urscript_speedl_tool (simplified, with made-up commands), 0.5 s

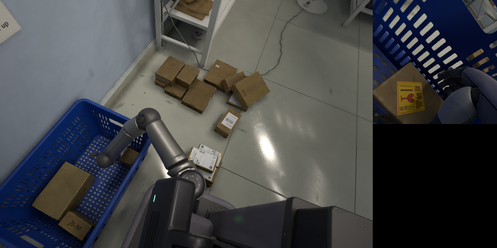R -248 1022 329, -2 100 1, 41 0 91, 81, tips 13 -17 100, 18 98 100, 3 89 105, -11 88 102. Base. Camera 1104, 9 89 45, 100 -10 0

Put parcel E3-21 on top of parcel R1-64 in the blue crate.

speedl(in_tool([0.036, -0.011, -0.147, -0.36, 0.30, -0.22]), a=5)
rq_move(0)
set_thumb([-0.001, 0.003, 0.002])
set_index([-0.001, -0.006, 0.005])
set_middle([0.000, 0.010, -0.004])
set_ring([0.000, 0.010, -0.004])
set_base([0.000, 0.000, 0.000])
